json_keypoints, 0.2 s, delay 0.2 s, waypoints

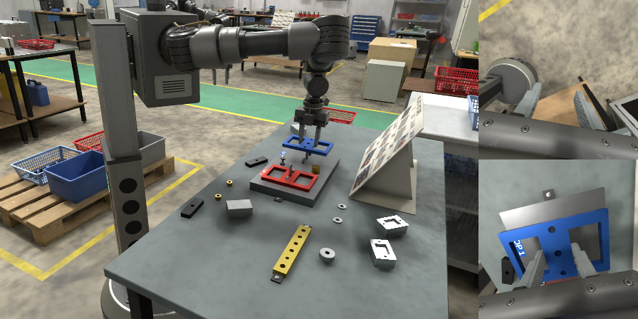R 492 -304 949, 0 0 -100, 60 -80 0, 44. L 460 430 1001, 0 0 -100, 100 -5 0, 55. Base. Camera -235 -1216 1422, 40 81 -44, 90 -43 3
{"right": {"points": [492.1, -304.9, 1068.5, 473.1, -278.6, 948.6, 511.9, -330.1, 948.5]}, "left": {"points": [459.9, 429.6, 1120.8, 497.4, 428.0, 1000.8, 422.0, 431.6, 1000.9]}, "base": [0.0, 0.0, 0.000]}

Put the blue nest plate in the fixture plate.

{"right": {"points": [492.2, -303.7, 1055.0, 476.1, -282.0, 934.9, 508.4, -326.0, 935.1]}, "left": {"points": [459.4, 430.7, 1120.9, 497.2, 428.5, 1000.9, 421.7, 431.5, 1000.9]}, "base": [0.0, 0.0, 0.001]}
